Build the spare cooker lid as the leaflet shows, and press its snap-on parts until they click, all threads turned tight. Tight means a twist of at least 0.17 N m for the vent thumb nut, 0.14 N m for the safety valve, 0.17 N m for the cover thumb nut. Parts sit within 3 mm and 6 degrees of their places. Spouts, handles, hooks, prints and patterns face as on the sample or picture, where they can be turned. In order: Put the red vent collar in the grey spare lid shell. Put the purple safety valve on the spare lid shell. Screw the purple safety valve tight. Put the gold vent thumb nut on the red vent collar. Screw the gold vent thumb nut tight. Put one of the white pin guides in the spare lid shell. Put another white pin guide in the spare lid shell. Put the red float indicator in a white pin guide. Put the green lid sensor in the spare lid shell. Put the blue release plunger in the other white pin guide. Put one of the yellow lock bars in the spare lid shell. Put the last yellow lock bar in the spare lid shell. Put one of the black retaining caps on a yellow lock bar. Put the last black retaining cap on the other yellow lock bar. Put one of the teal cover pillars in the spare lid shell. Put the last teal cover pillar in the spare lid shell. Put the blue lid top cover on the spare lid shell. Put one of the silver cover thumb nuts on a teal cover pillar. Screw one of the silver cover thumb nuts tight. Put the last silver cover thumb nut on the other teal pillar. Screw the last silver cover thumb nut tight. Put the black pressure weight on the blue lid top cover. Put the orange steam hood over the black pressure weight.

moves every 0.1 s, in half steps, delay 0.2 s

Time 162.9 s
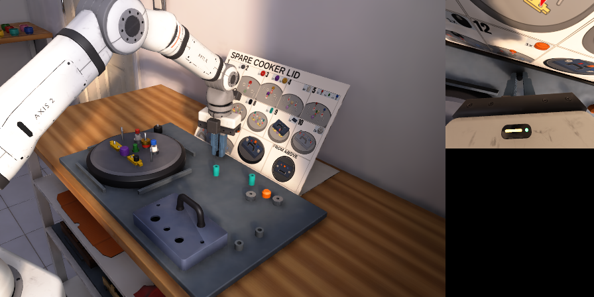C529 R504634482500600500590500456013e457532414

R432446493500488500500
R406442491500482500500
R388446492498478501500
R380452490498474501500
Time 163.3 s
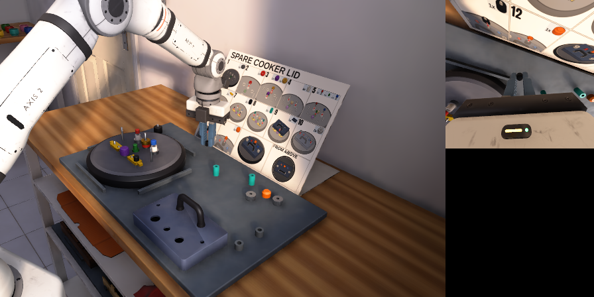C529 R491624481500600501593500463013e448520410

R377458490500470500500
R376466488500470500500
R374472490498470501500
R374482490498472501500
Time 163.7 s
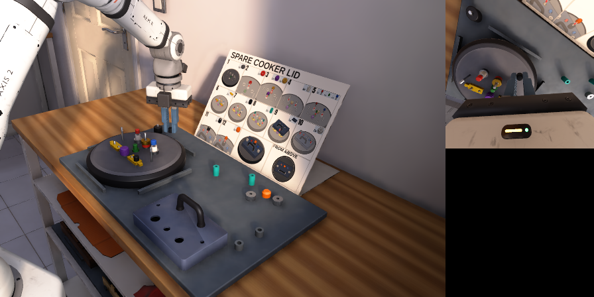C529 R464614479501600500599499484013e433508404

R380494490500474503500
R398512492501482502500
R422526493500490500500
R454530495
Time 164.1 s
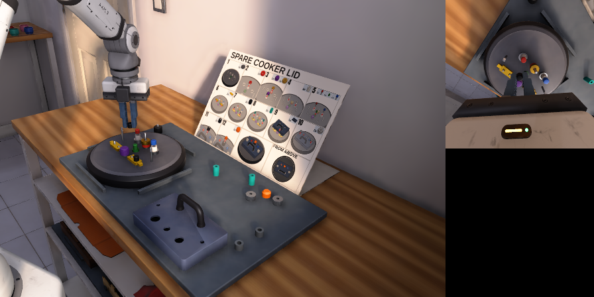C529 R438613477500600500600499502013e421503401

R479528498500498503500
R494520499
R500512500500500500500
hold
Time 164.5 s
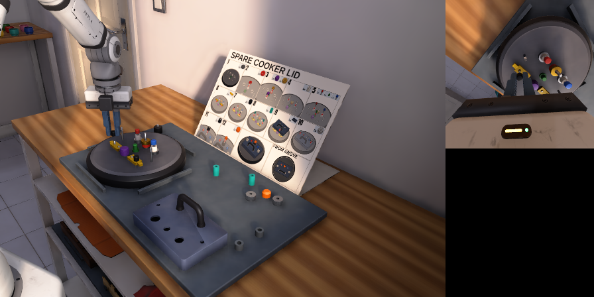C529 R432619476499600500600501505013e419504403

hold
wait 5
R500510500
R498518501
R500522503
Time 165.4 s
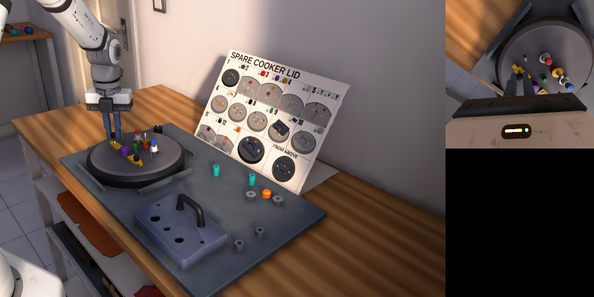C529 R432620476500600500600500505013e419504404

R500520500
R502518499
R500518500
R500522500
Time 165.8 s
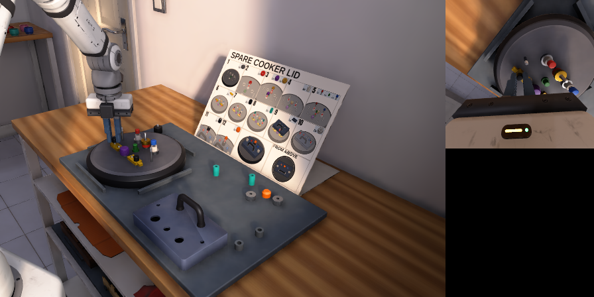C529 R432624476500600500600500505013e419506406

R500528500
hold
hold
R500518500
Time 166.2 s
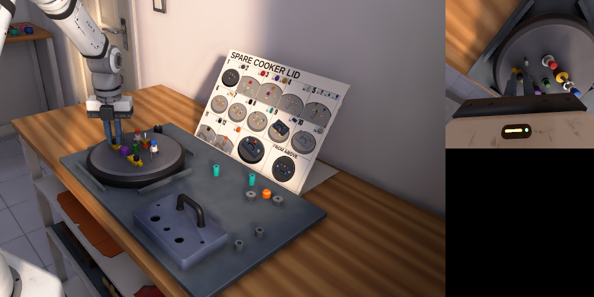C529 R432625476500600501600500505013e419506406

R500512500
R500504500
R500498500
R500496500
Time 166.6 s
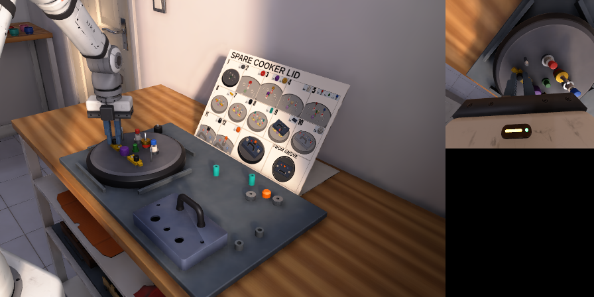C529 R432625476500600500600500505013e419506406

hold
hold
R500496500500500500510
R500496500500500500508
hold
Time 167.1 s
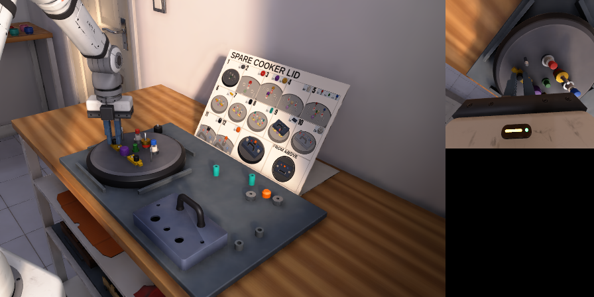C529 R432625476500600500600500505013e419506406

hold
hold
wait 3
R500486500
R506470498500500500508
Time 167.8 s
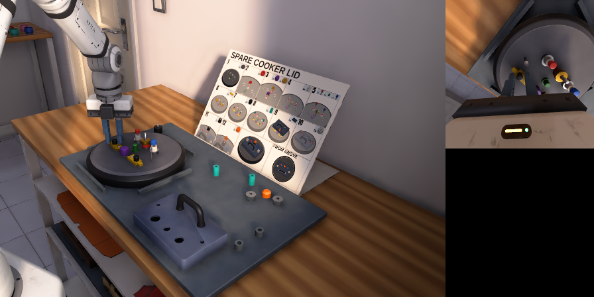C529 R432624477500600500600500505021e419506406

R528454491
R556450485
R591462474500502500500
R616480468
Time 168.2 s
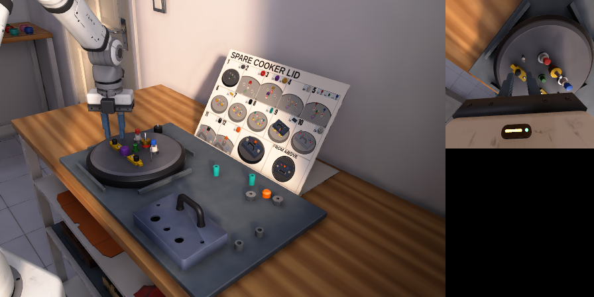C529 R436617475500600500600500505029e421502401

R626496465500502500500
R627506466
R626514465499502498500
R626520465500502497500
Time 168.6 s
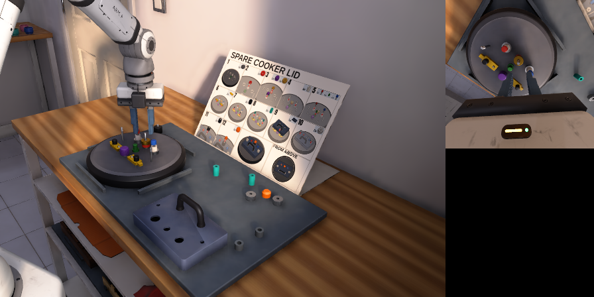C529 R461613468499600500600501503029e432503397

R623526464502502499500
R617528466500502500500
R601530474499502498500
R578528481
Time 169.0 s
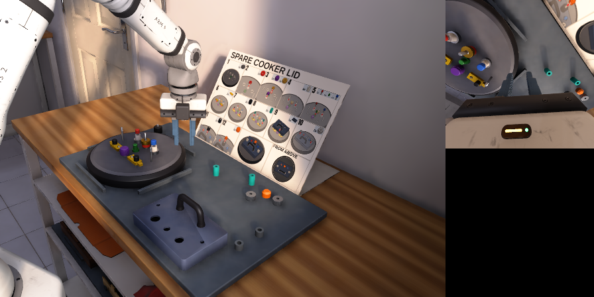C529 R488618461499600500600501502029e446508397

R546526488
R520522493
R506512498
R500504500
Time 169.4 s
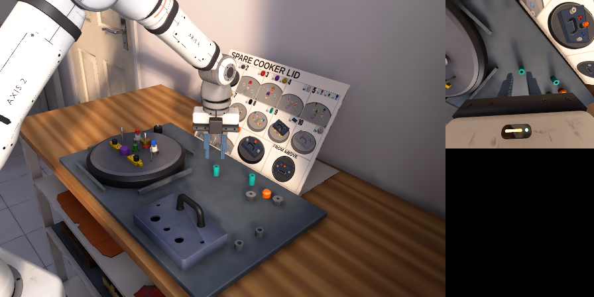C529 R503624457500600500600500501029e454513398

hold
hold
hold
hold
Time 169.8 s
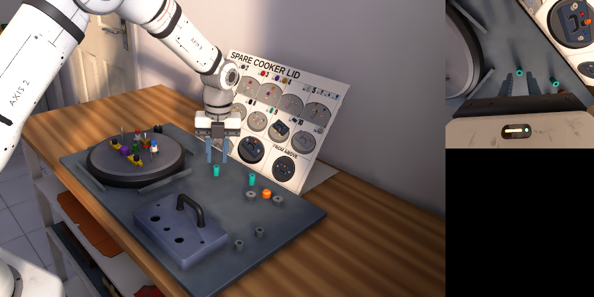C529 R503625457500600500600500501029e454513398

R500508500
R498516501
R497526500
R499530498
R499524498
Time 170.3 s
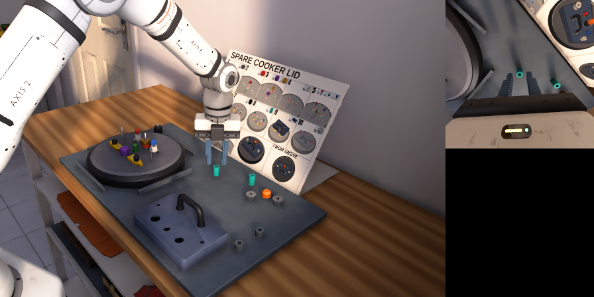C529 R503629457500600500600500501029e454514399

R500514500
R500506500
hold
hold
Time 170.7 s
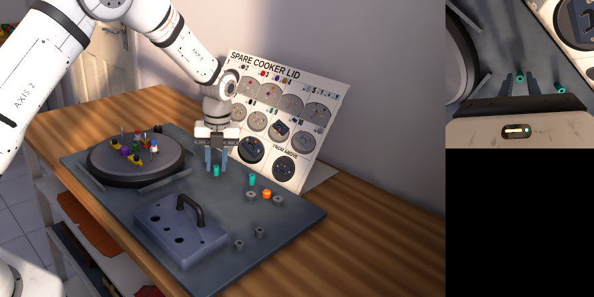C529 R503632457500600500600500501029e455516400

R499500498500500500471
hold
hold
hold
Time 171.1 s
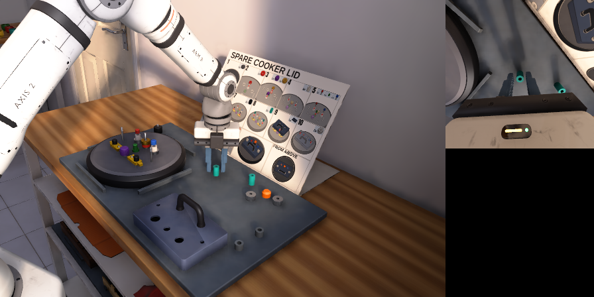C529 R503633457500600500600500501017e455516400

hold
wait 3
R497486500
R490472500
R467456500
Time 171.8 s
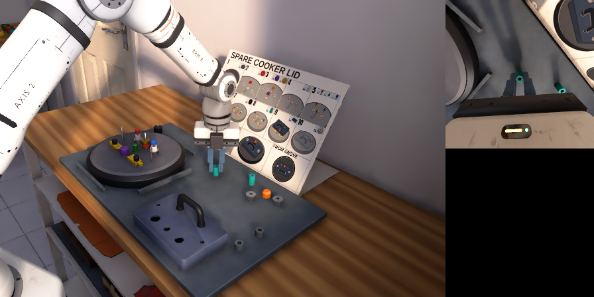C529 R503632457500600500600500501015e455516400

R440446500500502500500
R414440502
R398440502
R391444502
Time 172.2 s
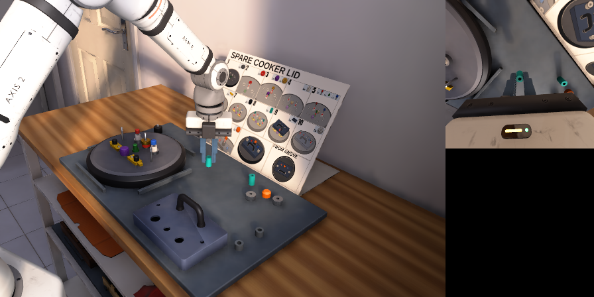C529 R493622457501600500600499500015e446507396

R393450501500502503500
R406464501
R423478501
R450494500
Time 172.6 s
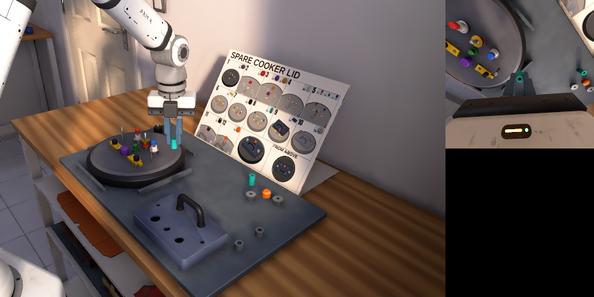C529 R470611457500600500600500500015e432498389

R473506500
R491512502
R498510501
hold
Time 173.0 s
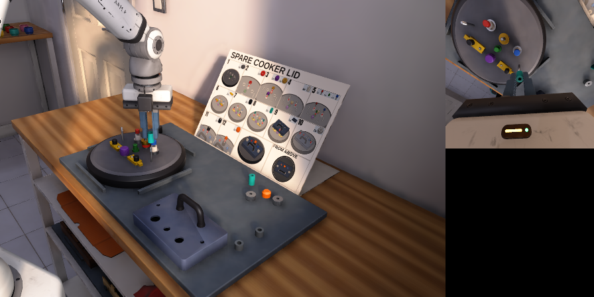C529 R461610458500600500600500499015e429497389

hold
hold
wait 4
R502508499
R500518497
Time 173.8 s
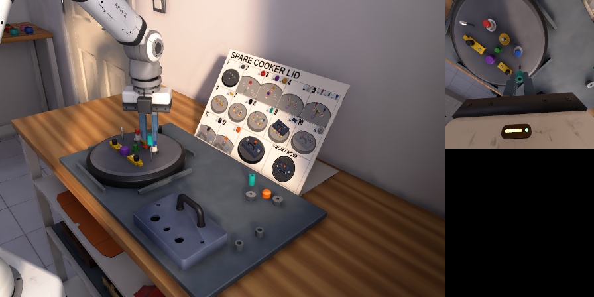C529 R461611458500600500600500499015e429497389

R500526497
R500530500
R500538500
R500544500
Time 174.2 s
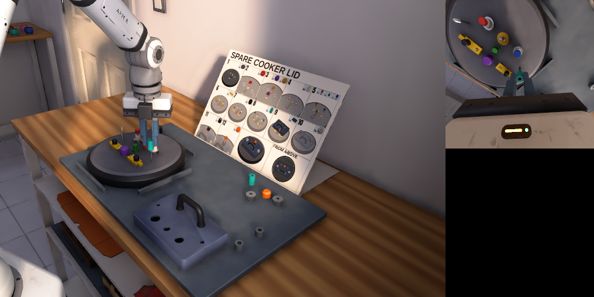C529 R461616457500600500600500499015e430499392

R500536500
R500524500
hold
hold
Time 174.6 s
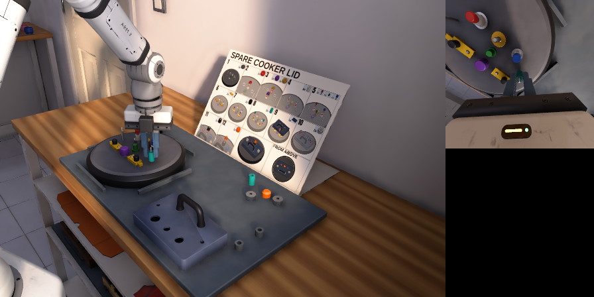C529 R461624457500600500600500499015e432502395

R500502500500502500510
R500502500500502500509
hold
hold
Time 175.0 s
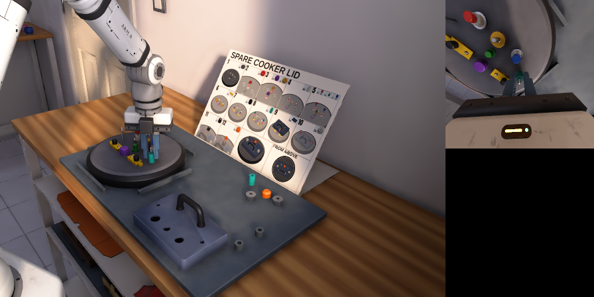C529 R461624458500600500600500499025e432502396

hold
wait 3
R499484498
R502468499
R508456497
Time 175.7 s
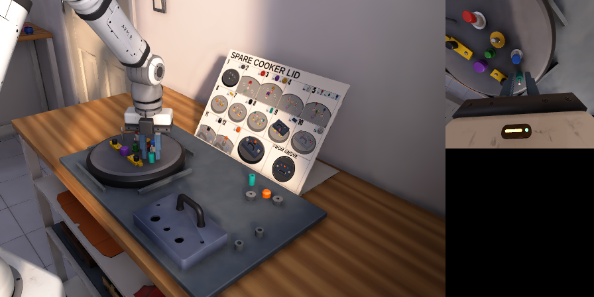C529 R461624457500600500600500499024e432501395

R522454496500500500506
R554466492
R588484487
R615500483
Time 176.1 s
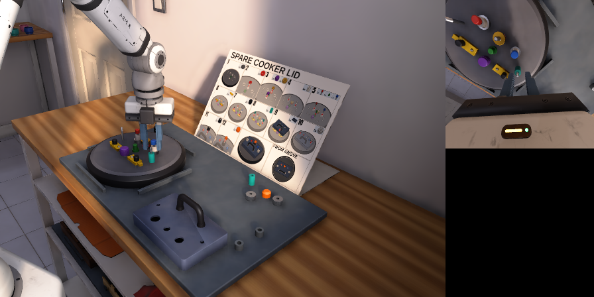C529 R464615457500600500600500499024e432499391

R627508482
R630514480
R630518480
R627522479
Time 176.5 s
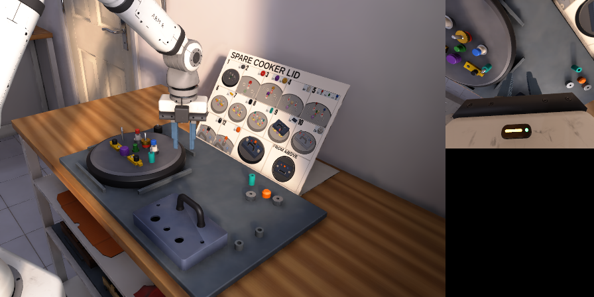C529 R490615453499600500600501499030e446504392

R623524480
R605526483
R583526487
R547524492
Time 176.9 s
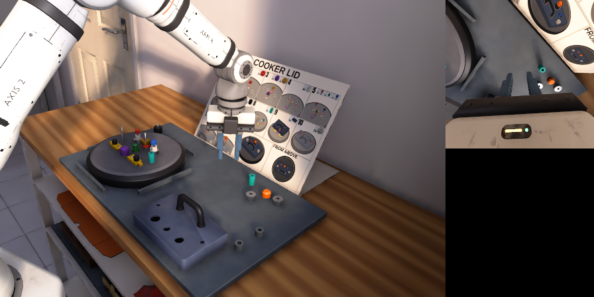C529 R517620448499600500600501498030e461515393

R520522497
R504512499
R500504500
hold
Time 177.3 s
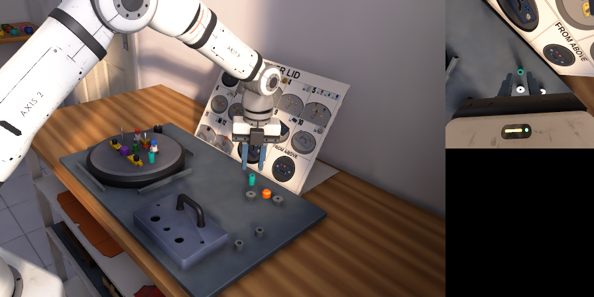C529 R526625447499600500600501499030e466519394

hold
hold
R500508500
R500518500
R500526500
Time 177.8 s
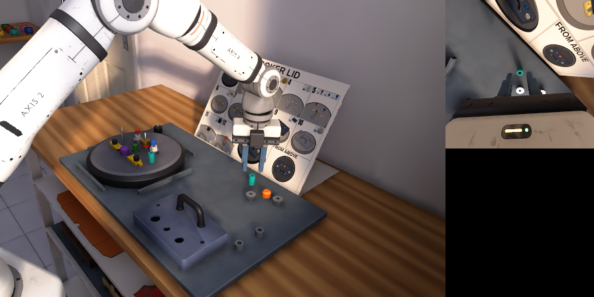C529 R526626447500600500600500499030e466519394

R500530500
R499524498
R499516498
hold
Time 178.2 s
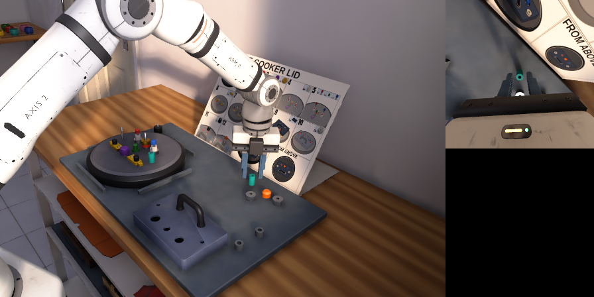C529 R526632447499600500600501499030e467522395

hold
R500498500500498500471
hold
hold
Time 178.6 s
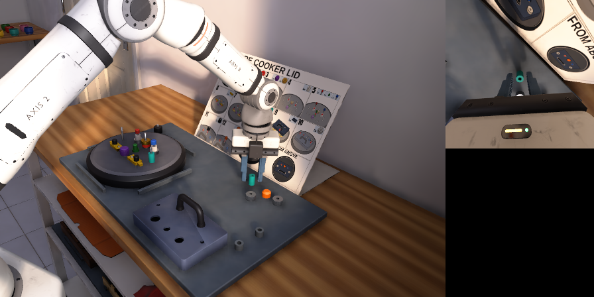C529 R526633447499600500600501499030e467522396

R500500500
hold
hold
hold
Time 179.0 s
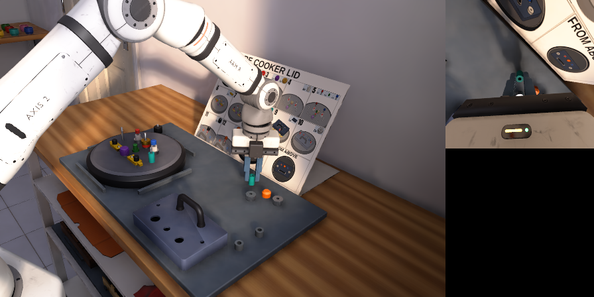C529 R526632447499600500600501499015e467522396

hold
R498488501
R492474503
R468460511
R441452525
R415450537500502500500
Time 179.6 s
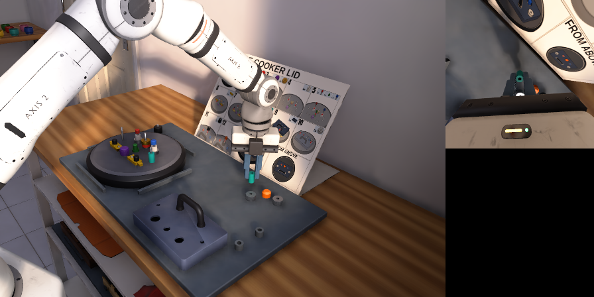C529 R524629448500600500600500499015e464519395

R397456543
R389462546
R388468547
R388472547500502500500
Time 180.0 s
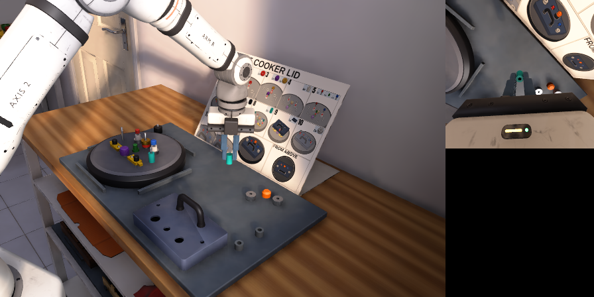C529 R505619456500600500600500498015e451510396

R388474547
R389476549
R388478547500502503500
R388480547
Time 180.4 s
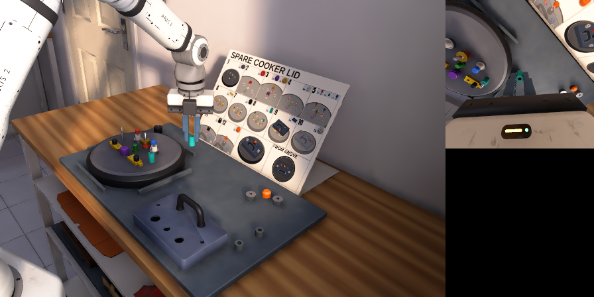C529 R480613466501600500600499497015e438505398

R388482547
R389488549
R395492547500502500500
R409496539
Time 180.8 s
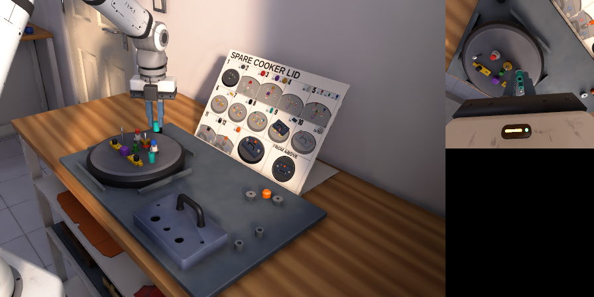C529 R456609477500600500600500496015e427504401

R427502530
R453508521
R476512511
R491512504
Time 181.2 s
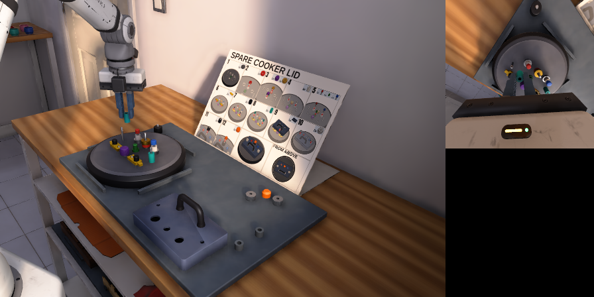C529 R437609485501600500600499496015e420505405

R499508498501500502500
R502504499
hold
R500500500
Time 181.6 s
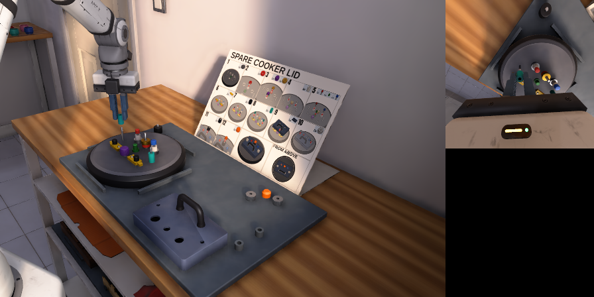C529 R435611486500600500600500496015e420506406

hold
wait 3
R500508500
R499518498
R499526498
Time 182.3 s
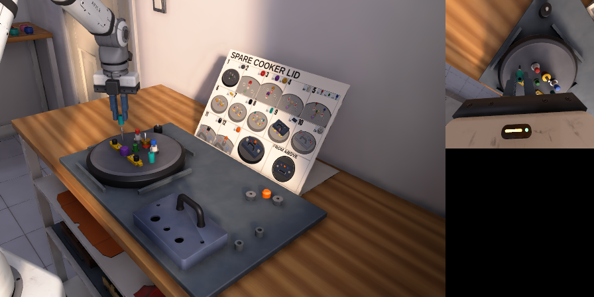C529 R435611486500600500600500496015e420506406

R500530500
R500540500
R500546500
R500536500
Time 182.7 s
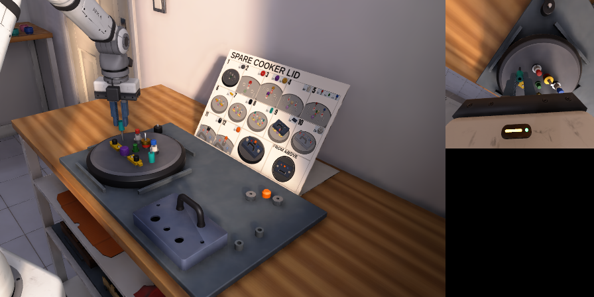C529 R435617486500600500600500496015e421508409

R500520500
R499510498
hold
R500502500
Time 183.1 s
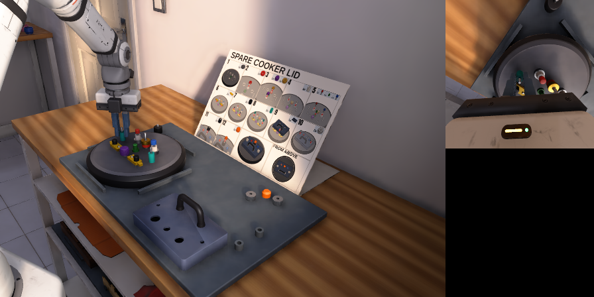C529 R435624486500600500600500496015e421510411

hold
R500502500500500500510
R500502500500500500508
hold
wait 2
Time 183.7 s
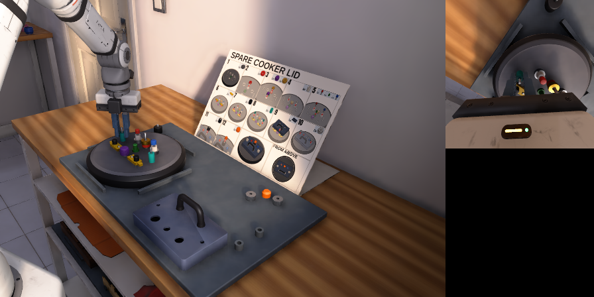C529 R435624486500600500600500496022e421511411

hold
hold
hold
hold
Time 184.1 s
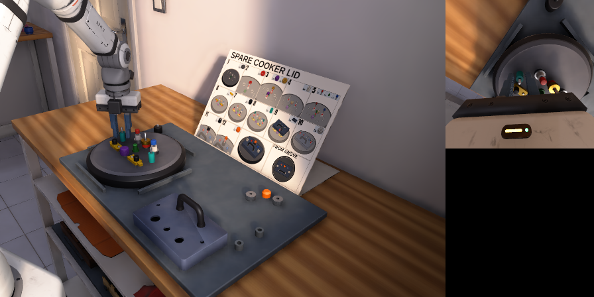C529 R435624486500600500600500496023e421511411

hold
R500488500
R500472500
R504458495
R508452487500498500505
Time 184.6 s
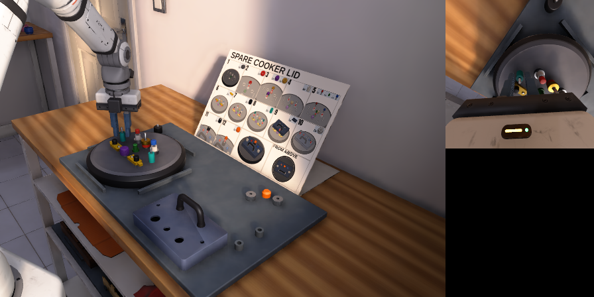C529 R435621486500600500600500496023e421510410

R524458462500492500500
R541472439500486500500
R556480418500480500500
R563484405499474498500
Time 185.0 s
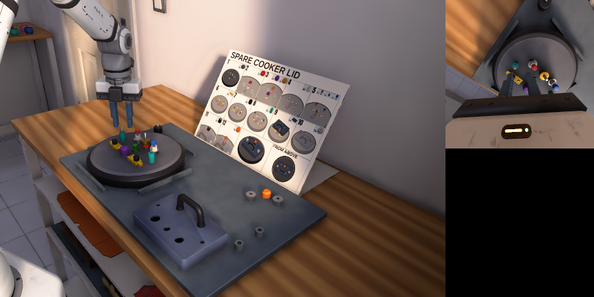C529 R440613478500600501600500501028e422503402

R566486398499470498500
R568488398500468500500
R568490398500468500500
R567492399499466498500
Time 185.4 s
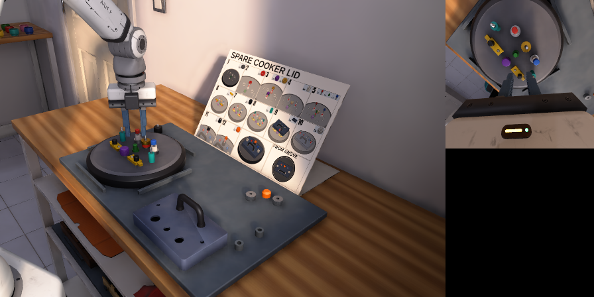C529 R455610457500600501597500523028e426495387

R567494399499466498500
R568496401499466498500
R570498400499466498500
R570500400499468498500
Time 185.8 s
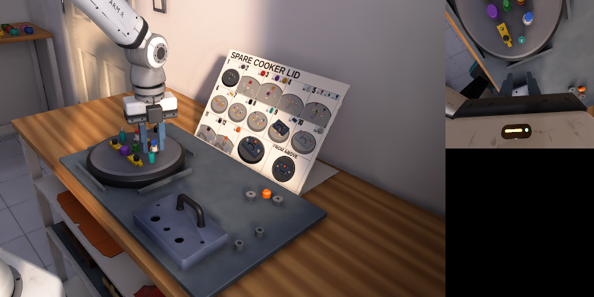C529 R470609435500600501588500547028e429491374

R566502402499474498500
R563504407499478498500
R554508422499484498500
R543512440499490498500
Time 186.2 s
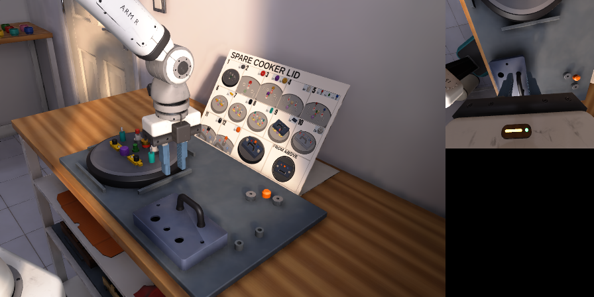C529 R484609413500600501577500564028e431489365

R525518466
R509518486
R502510496
hold
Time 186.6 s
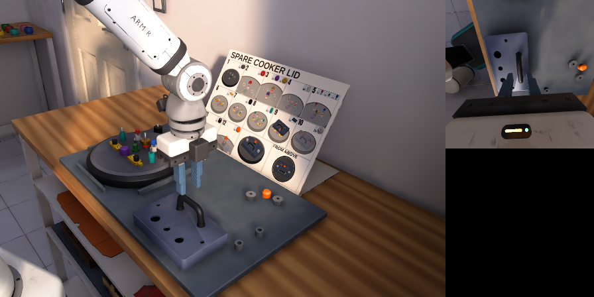C529 R490612404500600500574500567028e435490364

R501500502
hold
hold
hold
